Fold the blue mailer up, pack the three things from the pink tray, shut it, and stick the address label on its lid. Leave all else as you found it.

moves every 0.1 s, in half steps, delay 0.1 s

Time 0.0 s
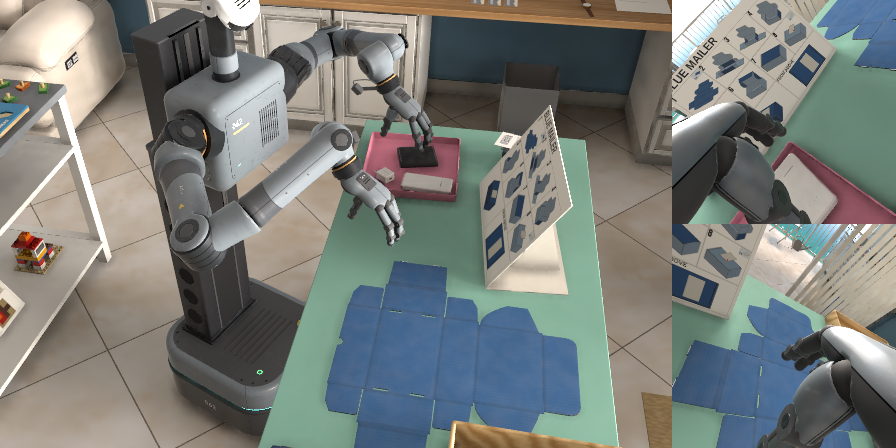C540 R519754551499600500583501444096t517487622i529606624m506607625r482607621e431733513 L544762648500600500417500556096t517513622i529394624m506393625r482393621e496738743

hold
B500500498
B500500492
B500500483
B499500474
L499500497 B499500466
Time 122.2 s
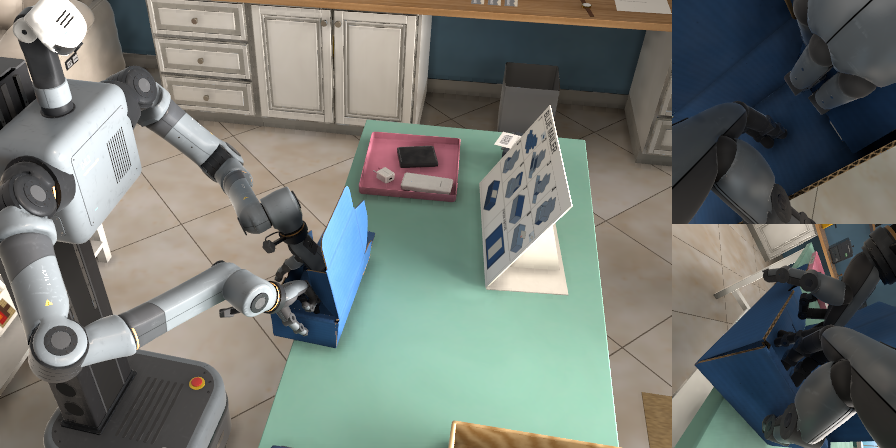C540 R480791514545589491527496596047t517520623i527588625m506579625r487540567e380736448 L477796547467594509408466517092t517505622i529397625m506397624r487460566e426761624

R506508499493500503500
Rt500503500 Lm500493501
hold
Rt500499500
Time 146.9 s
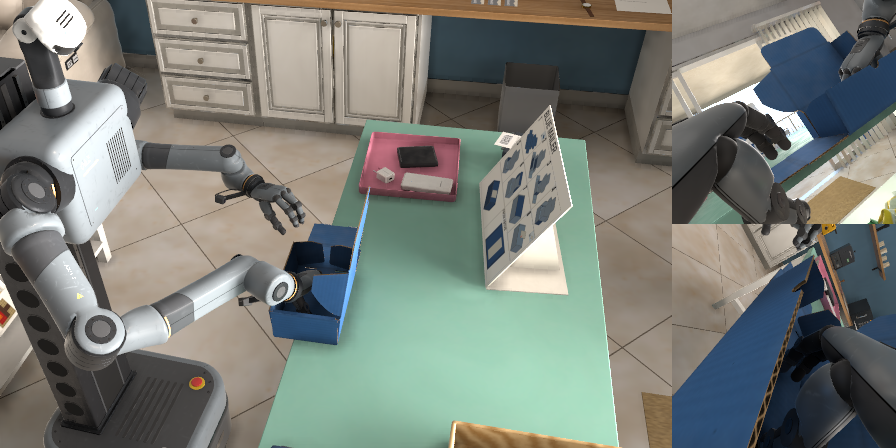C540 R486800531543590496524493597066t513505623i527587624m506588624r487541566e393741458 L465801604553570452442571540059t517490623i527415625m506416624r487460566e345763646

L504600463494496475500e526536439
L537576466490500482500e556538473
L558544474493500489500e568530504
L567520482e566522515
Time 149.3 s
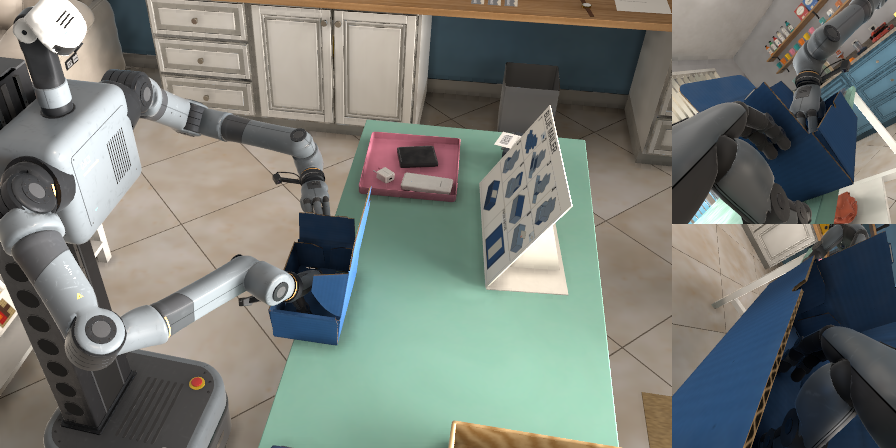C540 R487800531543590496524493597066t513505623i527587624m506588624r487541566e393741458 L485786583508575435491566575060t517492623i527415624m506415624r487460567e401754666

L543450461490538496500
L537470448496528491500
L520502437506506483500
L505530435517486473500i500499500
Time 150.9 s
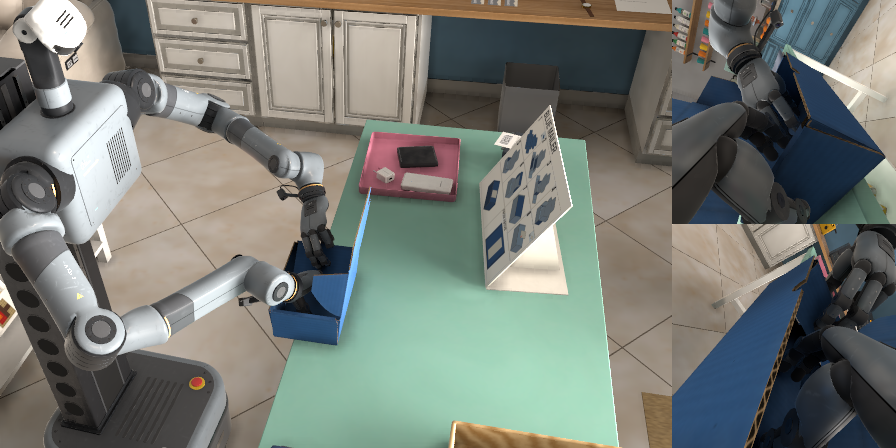C540 R487800531543590496524493597066t513505623i527587624m506588624r487541566e393741458 L491790565540587471519523595055t517488623i527413624m506418624r487460567e416748663

L513510501517502496500t500496500m500505500
L511510502515500498500m500500501
L509508501513500498500t500497500m500499500
L507508500510500499500t500497501
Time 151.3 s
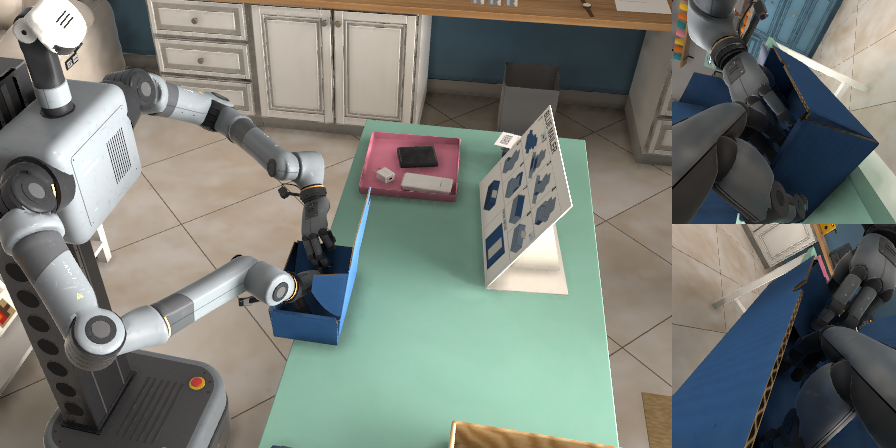C540 R487800531543590496524493597066t513505623i527587624m506588624r487541566e393741458 L492791566542588480521512597050t517483623i527414624m506421625r487460567e419747662

L507508500510500499500t500497500
L507508500510500499500t500497500
L506508499508498498500t500496500
L506510499510498499500
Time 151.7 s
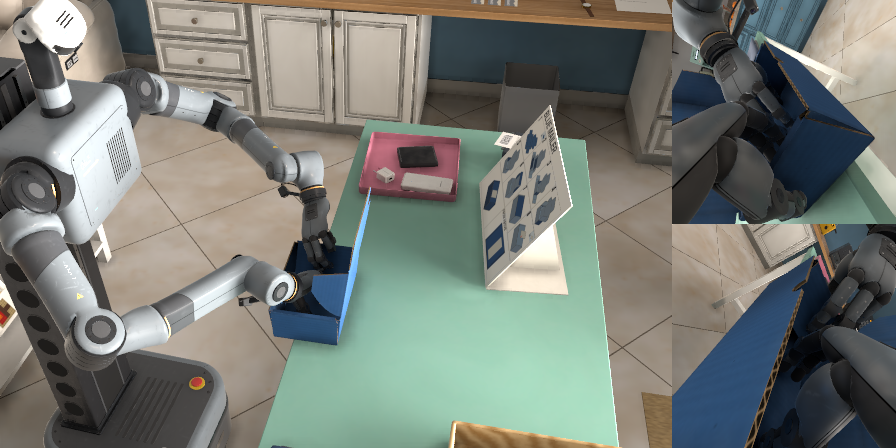C540 R487800531543590496524493597066t513505623i527587624m506588624r487541566e393741458 L492792566544589486521505598047t517480624i527414624m506420625r487460567e420746661

L506510499510500499500t500497500
Lt500497500
L506506499t500497500
Lt500497500
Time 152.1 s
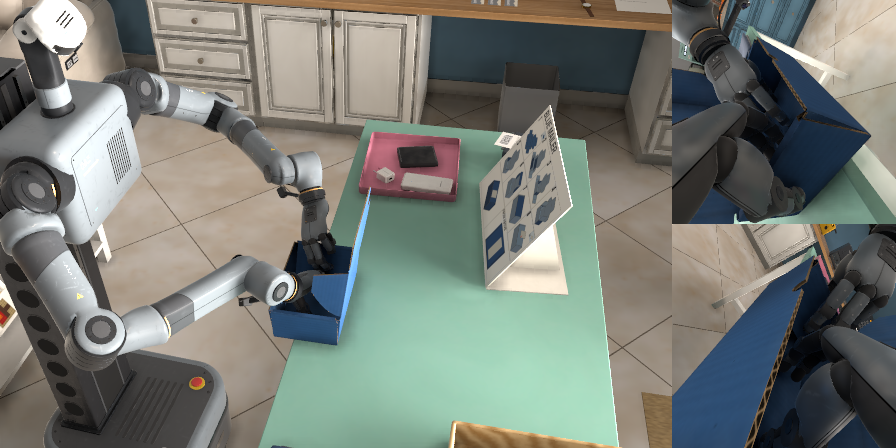C540 R487800531543590496524493597066t513505623i527587624m506588624r487541566e393741458 L492792567545589491521500598043t517476624i527414624m506420625r487460567e421746660

Lt499497500
Lt499497500
L506506499502500501500t500496499i500504501m500503500
Lt501495498i500505500r500500499
L506506499503500499500i500505500m500504499r500500498
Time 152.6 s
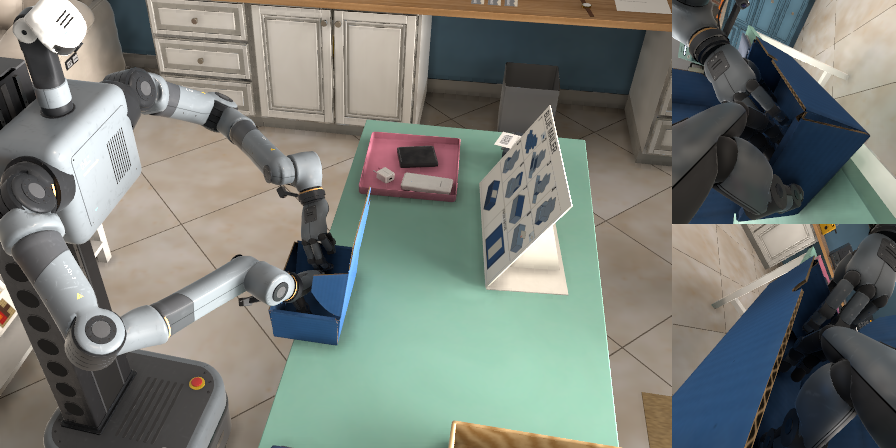C540 R487800531543590496524493597066t513505623i527587624m506588624r487541566e393741458 L492792567545589491521500598040t517473624i527414624m506421625r487460567e421746660

L506506499504500500500t501494498i500505500r500500497
Lt501493498m500503499
Lt501492499i500504500r500500498
L506504499503500499500i500504500m500503500
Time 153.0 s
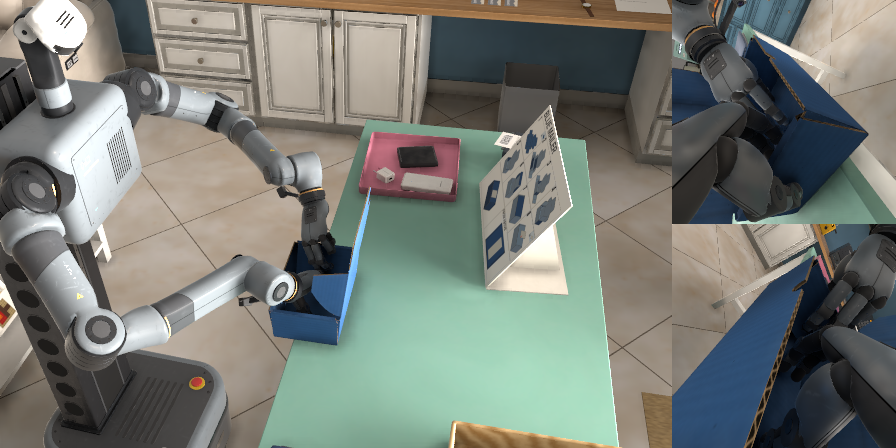C540 R487800531543590496524493597066t513505623i527587624m506588624r487541566e393741458 L492793567545589493521498598035t517472623i527418625m506424624r487460564e422746660

Lt501490498i500505500m500503500r500499498
L506506501504500500500t501489497i500506499m500504499
L507508504504500500500t502488497i500506500m500505499
L506508506507500500500t502488497i500506500m500505499r500500499
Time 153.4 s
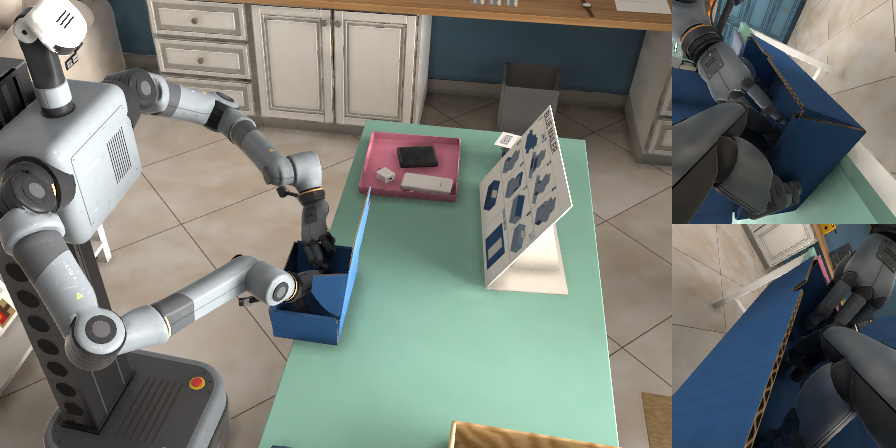C540 R487800531543590496524493597066t513505623i527587624m506588624r487541566e393741458 L493793568546589495521495598029t517469622i527421624m506426624r487459562e422746660

L506508506507500500500t502488497i500506500m500505499
L506508506507500500500t502488497i500507499m500506499r500500499
L507506507t502488497i500507499m500507499r500500499
L507506507497500501500t502489497i500507499m500508499
